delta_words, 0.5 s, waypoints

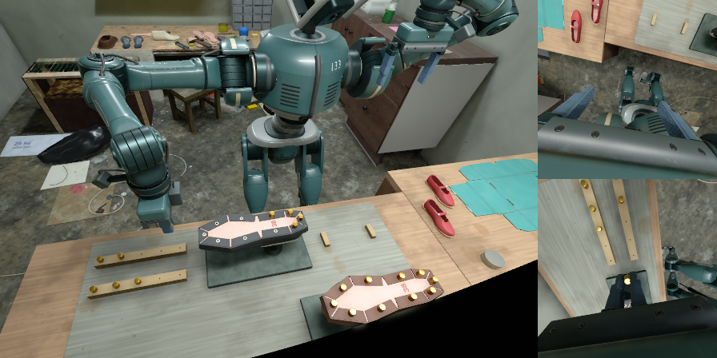R -183 482 300, 0 100 -1, -21 1 98, 10. L 357 280 624, 0 100 0, -98 0 -22, 110. Base. Camera 1541, 5 73 68, 100 -7 0

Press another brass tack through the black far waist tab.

R right 169 up 22 away 4 tipaway 0 close 10 L right 0 B500500500
